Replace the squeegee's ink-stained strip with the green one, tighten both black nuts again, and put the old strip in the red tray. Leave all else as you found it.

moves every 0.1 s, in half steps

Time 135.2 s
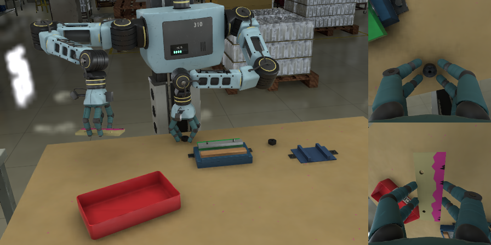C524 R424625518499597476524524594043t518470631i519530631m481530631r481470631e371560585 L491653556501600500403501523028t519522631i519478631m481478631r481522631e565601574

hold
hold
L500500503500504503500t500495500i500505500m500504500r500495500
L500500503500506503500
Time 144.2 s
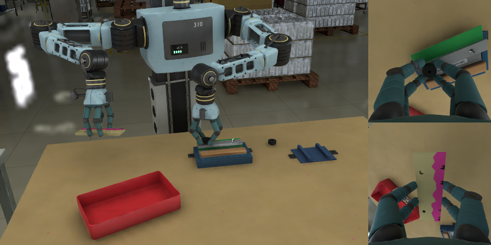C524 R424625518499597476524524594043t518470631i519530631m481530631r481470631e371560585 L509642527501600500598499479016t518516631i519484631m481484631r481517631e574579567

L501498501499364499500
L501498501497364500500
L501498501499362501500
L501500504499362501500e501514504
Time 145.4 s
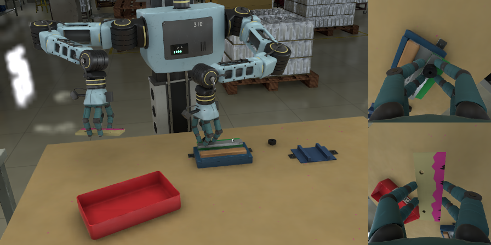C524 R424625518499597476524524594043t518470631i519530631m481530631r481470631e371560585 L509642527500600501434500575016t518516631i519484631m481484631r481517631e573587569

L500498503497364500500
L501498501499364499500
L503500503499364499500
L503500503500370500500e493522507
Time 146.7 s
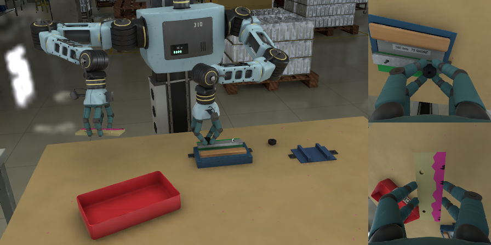C524 R424625518499597476524524594043t518470631i519530631m481530631r481470631e371560585 L509641527500600500404500473006t518511631i519489631m481488631r481512631e571593571

L501498501500514500500t500495500i500505500m500505500r500495500
L501500501500520500500t500495500i500505500m500499500r500494500
L500500503500544500500t500499500i500505500m500499500r500494500
L500500503500582500500t500498499i500503499m500505498r500496498
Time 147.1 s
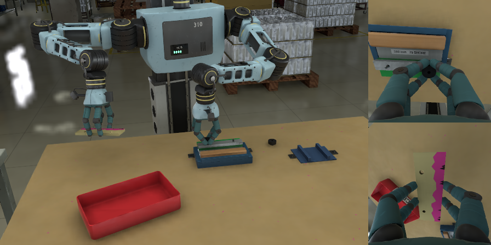C524 R424625518499597476524524594043t518470631i519530631m481530631r481470631e371560585 L509641527500600500400500491000t518507632i519492632m481488632r481509632e572592571

L503500503500614500500t500495497i500508496m500511496r500492496e506478492
L503500503499630501500t500493497i500510495m500514495r500490495
L501498501499634501500t500493497i500511494r500488494
L501498501500636503500t500492497i500512494m500512495r500487494
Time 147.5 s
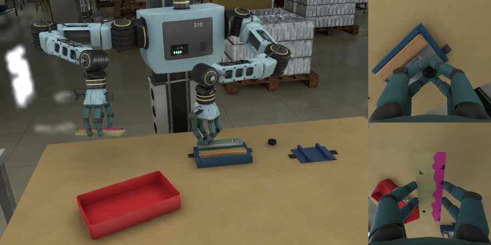C524 R424625518499597476524524594043t518470631i519530631m481530631r481470631e371560585 L509641527500600500423500563000t519506631i519493631m481492631r481508631e573589570

L501498501501636501500t500492496m500512494e502476493
L501498501500636500500i500512494r500487494
L501498501500636500500m500512494
L501498501499636501500
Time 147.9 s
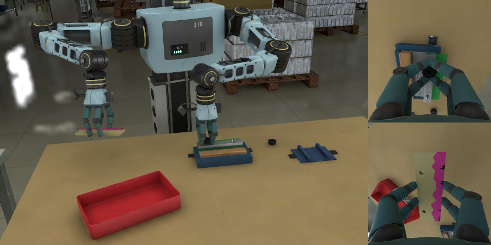C524 R424625518499597476524524594043t518470631i519530631m481530631r481470631e371560585 L509642527500600500494500600000t519505630i519493631m481493630r481508631e573585569

L501498501501636501500
L501498501501636501500e500480494
Rt500514497i500476492 L500498503501636501500
L500498503500636500500
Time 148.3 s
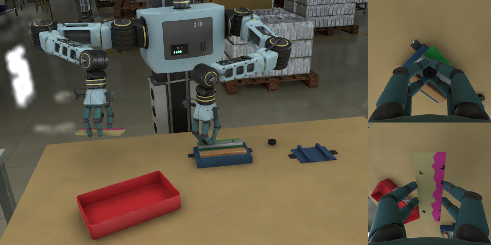C524 R424625518499597476524524594043t518470631i519530631m481530631r481470631e371560585 L509642527500600501570499572000t519505630i519493631m481493630r481508631e574582568

L500498503499636501500
L500498503499636501500e499484496
L500498503501636501500
L500498503500636500500
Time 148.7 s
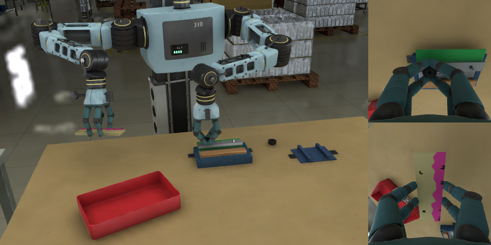C524 R424625518499597476524524594043t518470631i519530631m481530631r481470631e371560585 L509642527500600501600500498000t519505630i519493631m481493630r481508631e574580567

L500498503500638500500
L500498503500638500500e500482497
L500498503500636500500
L500498503501636501500
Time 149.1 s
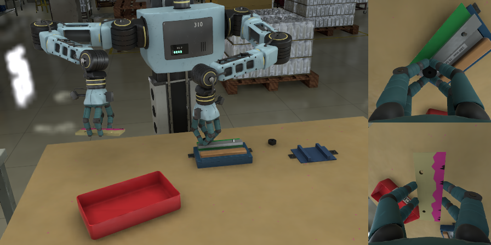C524 R424625518499597476524524594043t518470631i519530631m481530631r481470631e371560585 L509642527501600501565500424000t519505630i519493631m481493630r481508631e573577567

L500498503501636501500
L500498503501636501500
L500498503499636501500e501488499
L500498503499636501500
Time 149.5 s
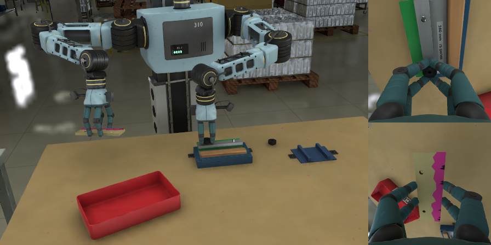C524 R424625518499597476524524594043t518470631i519530631m481530631r481470631e371560585 L509642527501600500489501401000t519505630i519493631m481493630r481508631e573576567

L500498503499636501500
L500498503500636500500
L500498503500612500500
L500498503500568500500
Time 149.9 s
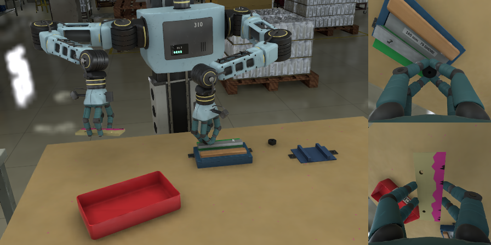C524 R424625518499597476524524594043t518470631i519530631m481530631r481470631e371560585 L509642527501600500424501435000t519505630i519493631m481493630r481508631e573575566

hold
hold
hold
hold
L500496503500496500500t500494498i500511495m500510496r500489495
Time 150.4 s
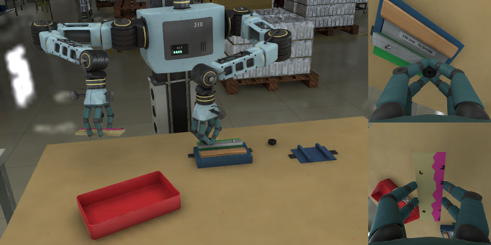C524 R424625518499597476524524594043t518470631i519530631m481530631r481470631e371560585 L509642527501600500420500440000t519505630i519493631m481493630r481508631e573574566

L500496503500488500500t500501499i500503497m500502498r500496497
L500496503500460500500t500508501i500494500m500494501r500505500e500496500
L501498504499418501500t499510500i500492500m500492500r500508500
L501498504499386501500t499510501i500491501m500493501r500508501
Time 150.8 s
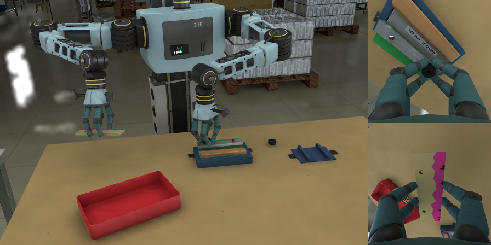C524 R424625518499597476524524594043t518470631i519530631m481530631r481470631e371560585 L509641527500600500441500419009t519513631i519488630m481486631r481513631e574574566

L501498504500368500500t500505500i500492501m500495500
L501498501500364500500t500501500m500498500r500502500e497506500
L501500501500362500500i500499500
L501500501499362499500i500501500
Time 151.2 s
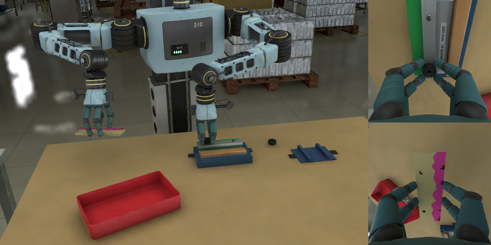C524 R424625518499597476524524594043t518470631i519530631m481530631r481470631e371560585 L509642527500600500520500402018t518516631i519482631m481483631r481516631e574576567

L501500501499362499500
L501498501499362501500e497508500
L501498501499362501500
L501498504499364501500
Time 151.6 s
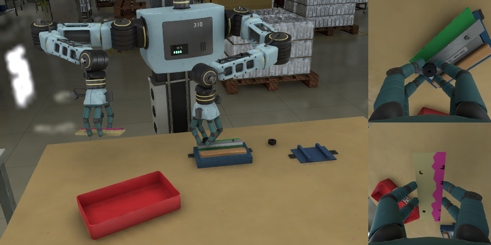C524 R424625518499597476524524594043t518470631i519530631m481530631r481470631e371560585 L509641527501600500586499449016t518516631i519483631m481483631r481516631e574577567

L501500504500364500500
L501500504500364500500
L501500501499362499500e496512501
L501500501499362499500
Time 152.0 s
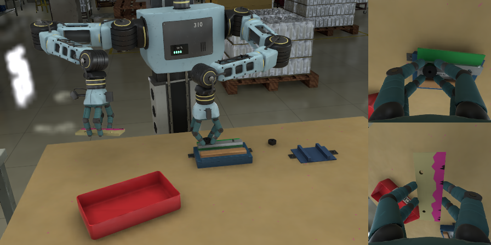C524 R424625518499597476524524594043t518470631i519530631m481530631r481470631e371560585 L509642527501600500595499530016t518516631i519484631m481483631r481516631e574580568

L501498501497362500500
L501498501499362501500
L500498503499364501500e498514504
L503500503499364501500
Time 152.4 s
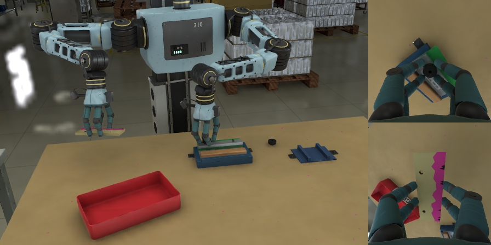C524 R424625518499597476524524594043t518470631i519530631m481530631r481470631e371560585 L509641527501600500542500591016t518516631i519484631m481483631r481516631e573583568

L501500501497364500500
L501500504500362500500
L500498503500362500500e496516504
L501498504500362500500
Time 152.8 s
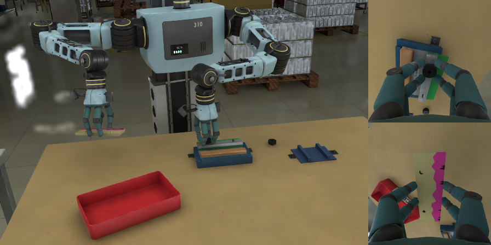C524 R424625518499597476524524594043t518470631i519530631m481530631r481470631e371560585 L509642527501600501461500592016t518516631i519484631m481483631r481516631e573586569

L501498501497362500500
L501500501497362500500
L501500501497364500500e494520505
L501500504500364500500
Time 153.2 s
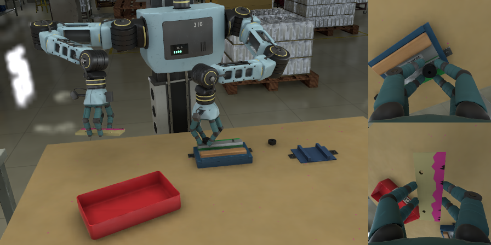C524 R424625518499597476524524594043t518470631i519530631m481530631r481470631e371560585 L509642527500600500405500532016t518516631i519484631m481483631r481516631e572590570

L501498501499364499500
L500500503500388500500
L501498501499432499500
hold
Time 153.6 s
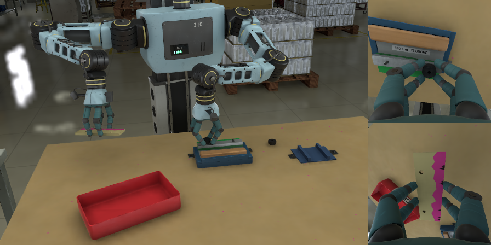C524 R424625518499597476524524594043t518470631i519530631m481530631r481470631e371560585 L509641527500600500404500473016t518516631i519484631m481483631r481516631e571594571

hold
hold
L501500504500500500500
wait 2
Lt500496500i500505500m500505500r500495500
L501498501500502500500
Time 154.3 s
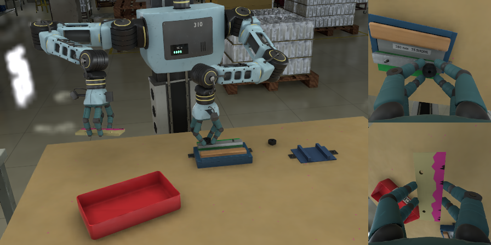C524 R424625518499597476524524594043t518470631i519530631m481530631r481470631e371560585 L509642527501600500404501472015t518515631i519484631m481484631r481515631e571594572

L501498501500504500500t500496500i500505500m500505500r500495500
L501498501499508501500t500496500i500505500m500505500r500495500
L501500501499514501500t500496500i500505500m500505500r500495500
L501500501500520500500t500496500i500505500m500505500r500495500
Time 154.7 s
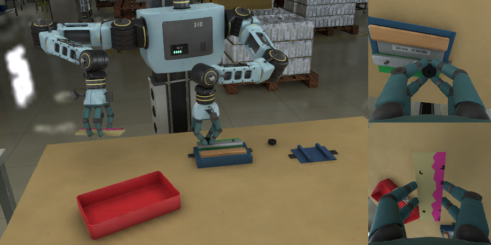C524 R424625518499597476524524594043t518470631i519530631m481530631r481470631e371560585 L509641527500600500403500476003t518510631i519490631m481490631r481510631e571594572

L501500501500544500500t500496501i500506500m500499500r500494500e502486493
L501500501500582500500t500499499i500503498m500503498r500496498
L501500501501614501500t500497498i500508496m500508497r500492496
R501498501 L501500501501630501500t500494496i500513493m500513494r500488493
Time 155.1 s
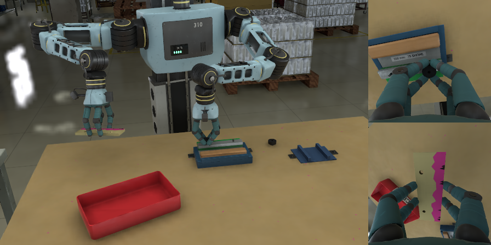C524 R424625518499597476524524594043t518470631i519530631m481530631r481470631e371560585 L509642527501600500402501518000t519508631i519492631m481491631r481508631e572591571

L501498501501634501500t500493496i500514493m500514494r500487493e503474492
L500498503500636500500t500494497
L500498503500636500500
L500498503501636501500
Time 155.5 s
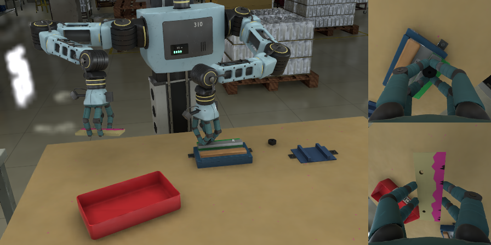C524 R424625518499597476524524594043t518470631i519530631m481530631r481470631e371560585 L509642527501600500446500584000t519507630i519493630m481493630r481507631e573587569

L500498503501636501500
L500498503501636501500t500494498e502478493
L500498503500636500500
L500498503500636500500
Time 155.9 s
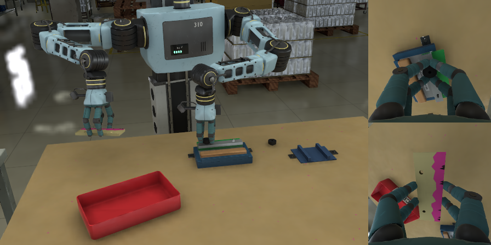C524 R424625518499597476524524594043t518470631i519530631m481530631r481470631e371560585 L509642527501600500526500597000t519507630i519493630m481494630r481507631e573584568

L500498503500636500500
L501498501503636500500
L501498501501636499500e497480494
L501498501501636499500
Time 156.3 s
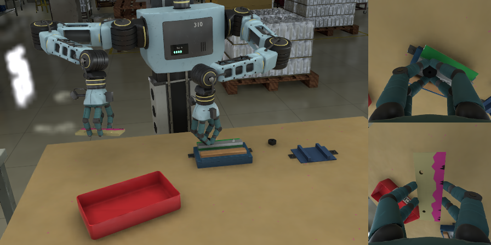C524 R424625518499597476524524594043t518470631i519530631m481530631r481470631e371560585 L509642527501600500588499547000t519507630i519493630m481494630r481508631e573581568

L500498503500636500500
L501498501501636501500
L500498503501636501500
L501498501501634501500e499484496
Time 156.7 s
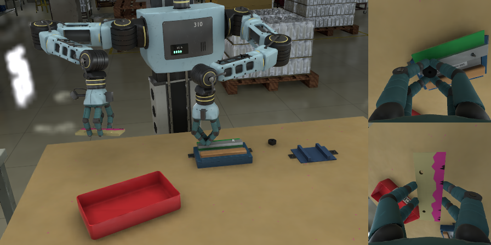C524 R424625518499597476524524594043t518470631i519530631m481530631r481470631e371560585 L509642527501600500594499466000t519507630i519493630m481494630r481508631e573579567

L500498503500636500500
L501498501500636500500
L500498503500636500500
L500498503500636500500
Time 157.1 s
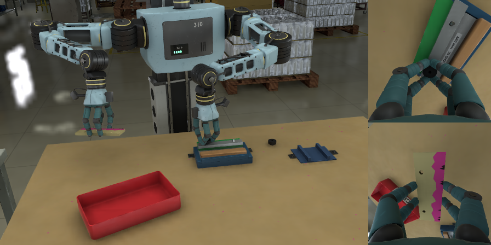C524 R424625518499597476524524594043t518470631i519530631m481530631r481470631e371560585 L509642527501600500539500408000t519507630i519493630m481494630r481508631e574577567

L500498503500636500500e496484496
L500498503500636500500
L500498503500636500500
L500498503500636500500
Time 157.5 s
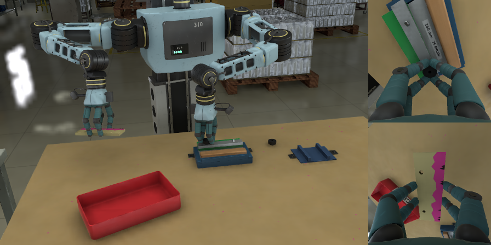C524 R424625518499597476524524594043t518470631i519530631m481530631r481470631e371560585 L509642527501600500459500409000t519507630i519493630m481494630r481508631e574574566

L500498503500610500500
L500498503500568500500
hold
hold
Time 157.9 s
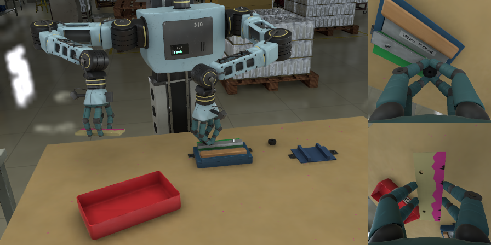C524 R424625518499597476524524594043t518470631i519530631m481530631r481470631e371560585 L509642527501600500420500440000t519506630i519493630m481494630r481508631e574574566

hold
hold
L500498503500494500500t499495498i500510495m500509496r500489495
L500498503500486500500t499501499i500503498m500502498r500497498
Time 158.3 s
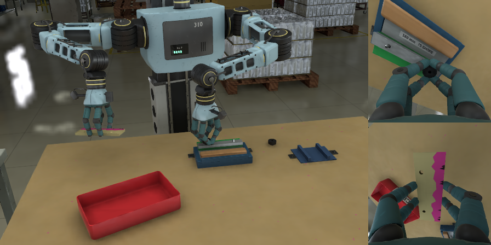C524 R424625518499597476524524594043t518470631i519530631m481530631r481470631e371560585 L509642527501600500421500439000t519507630i519493631m481494630r481508631e574574566

L500496503500460500500t500507501i500494500m500493500r500505500
L500498503500420500500t500509501i500491501m500491501r500508501e501500501
L500498503499386501500t500508501i500491501m500491501r500509501
L503498503499368501500i500492501
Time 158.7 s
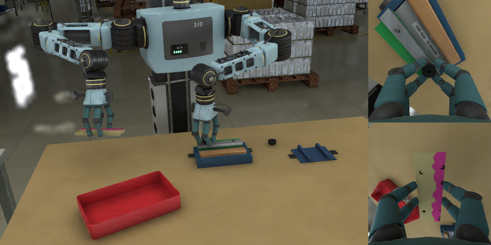C524 R424625518499597476524524594043t518470631i519530631m481530631r481470631e371560585 L509642527500600500459500409015t519516631i519485631m481484631r481515631e574574566

L503498503499362501500t500501500i500496500m500498500r500502500
L503498503500362500500i500499500e497508500
L500500503500362500500i500501500m500501500
L500500503500362500500
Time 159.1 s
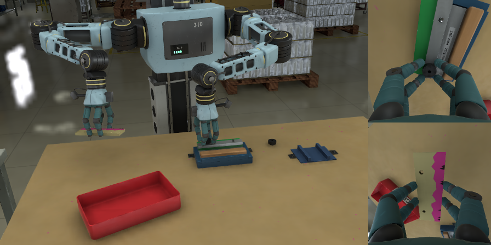C524 R424625518499597476524524594043t518470631i519530631m481530631r481470631e371560585 L509642527500600500540499408017t519516631i519483631m481483631r481516631e574576567

L501500501499362501500
L501498501499362501500e499510501
L501498501499364501500
L500500503500364500500
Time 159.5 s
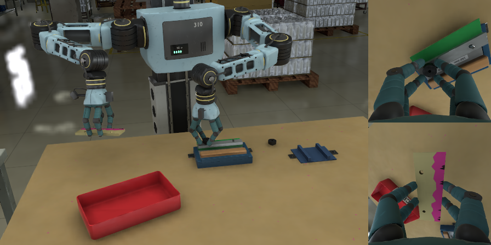C524 R424625518499597476524524594043t518470631i519530631m481530631r481470631e371560585 L509642527500600499595499469017t519516631i519483631m481484631r481516631e574578567

L501500501500364500500
L501498501500362500500e500510503
L501498504499362501500
L503498503497362500500
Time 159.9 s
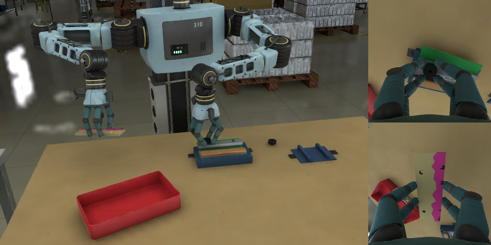C524 R424625518499597476524524594043t518470631i519530631m481530631r481470631e371560585 L509642527501600500587500549017t519516631i519483631m481484631r481516631e574580568

L503500503497364500500
L501500501499364501500
L500500503499362501500e497514503
L500498503499362501500
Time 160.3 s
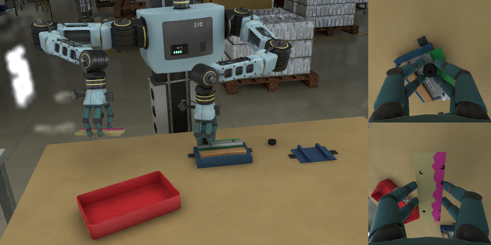C524 R424625518499597476524524594043t518470631i519530631m481530631r481470631e371560585 L509642527501600499522500598017t519516631i519483631m481484631r481516631e573584568

L500498503500362500500
L501498501499364501500
L503500503499364501500
L503500503497362500500e497518506
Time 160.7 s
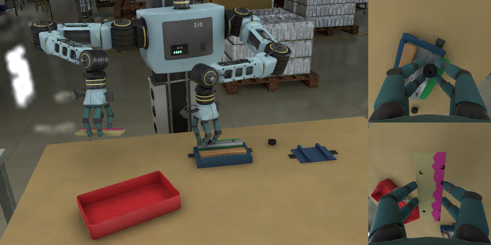C524 R424625518499597476524524594043t518470631i519530631m481530631r481470631e371560585 L509642527501600500442501582017t519516631i519483631m481484631r481516631e573587569

L501500504500362500500
L500498503500362500500
L500500503500364500500
L501500501497364500500e493522507
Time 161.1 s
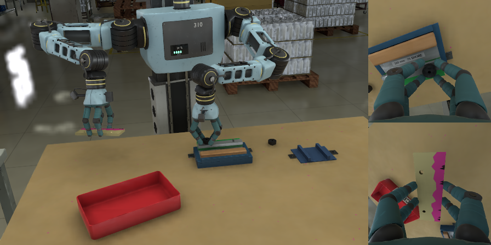C524 R424625518499597476524524594043t518470631i519530631m481530631r481470631e371560585 L509642527500600500401500512017t519516631i519483631m481484631r481516631e572591571

L501500501497388500500
L501498501499432499500
L501498504500472500500
hold
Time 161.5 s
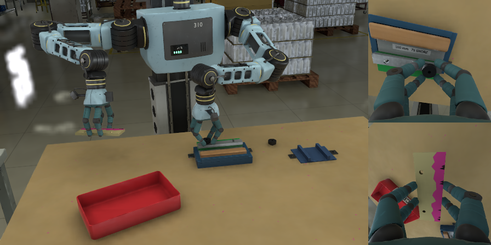C524 R424625518499597476524524594043t518470631i519530631m481530631r481470631e371560585 L509642527501600500404501472017t519516631i519483631m481484631r481516631e571593571

hold
L501500501
Lt500495500i500506500m500505500r500495500
L501500501500502500500
L501498501500504500500t500495500i500506500m500505500r500495500
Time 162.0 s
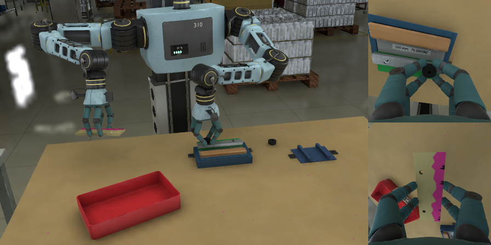C524 R424625518499597476524524594043t518470631i519530631m481530631r481470631e371560585 L509642527501600500404501472008t519512631i519488631m481488631r481512631e571593571

L501498501500508500500t500495500i500506500m500505500r500495500
L501498501500514500500t500495500i500506500m500505500r500495500
L500498503500520500500t500495500i500506500m500501500r500494500
L500500503500544500500t500497500i500503499m500502499r500495499
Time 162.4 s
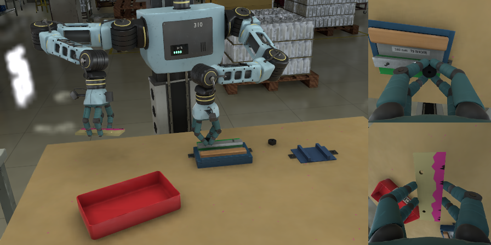C524 R424625518499597476524524594043t518470631i519530631m481530631r481470631e371560585 L509642527501600500402501481000t519507631i519492632m481489632r481510632e571593571

L500500503500582500500t500497498i500507497m500507497r500493497
L503500503500614500500t500495497i500511494m500512495r500490495e507476493
L503500503501630501500r500490495
L501498501501634501500t500495497i500512494m500512495r500489494
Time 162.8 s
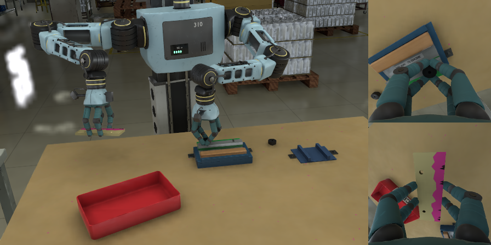C524 R424625518499597476524524594043t518470631i519530631m481530631r481470631e371560585 L509642527501600500411501546000t519506630i519493631m481492631r481508631e572590570

L501498501501636501500t500494497i500513494m500512494r500488494
L501498501501636501500t500493497m500512494e505476493
L501498501501636501500m500512494r500487494
L500498503500636500500
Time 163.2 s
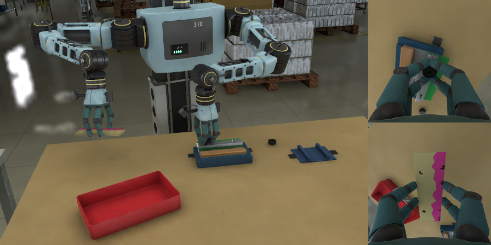C524 R424625518499597476524524594043t518470631i519530631m481530631r481470631e371560585 L509642527500600500474500597000t519506630i519493631m481493630r481508631e573586569

L500498503500636500500
L500498503500636500500
L500498503501636501500e503478494
L501498501501636501500
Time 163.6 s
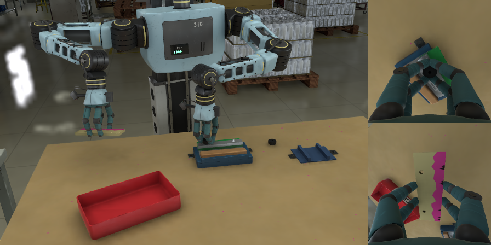C524 R424625518499597476524524594043t518470631i519530631m481530631r481470631e371560585 L509642527500600500553500585000t519506630i519493631m481493630r481508631e573583568

L501498501501636501500i500513494
L501498501500636500500
L500498503500638500500
L500498503500638500500
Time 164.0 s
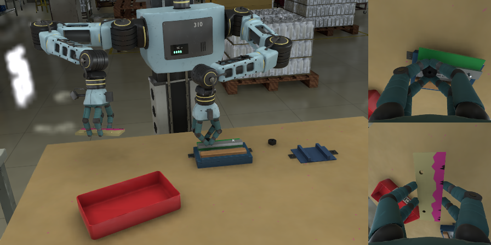C524 R424625518499597476524524594043t518470631i519530631m481530631r481470631e371560585 L509642527500600500598500517000t519506630i519494631m481493630r481508631e574581568

L500498503500636500500e499482496
L500498503500636500500t499493497
L500498503500636500500
L501498501500636500500
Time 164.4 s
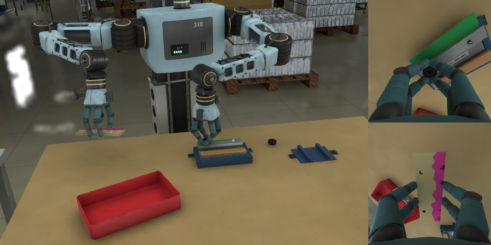C524 R424625518499597476524524594043t518470631i519530631m481530631r481470631e371560585 L509642527500600500579500439000t519506630i519494631m481493630r481508631e574578567

L501498501500636500500
L500498503500636500500e495482494
L500498503500636500500
L500498503500636500500
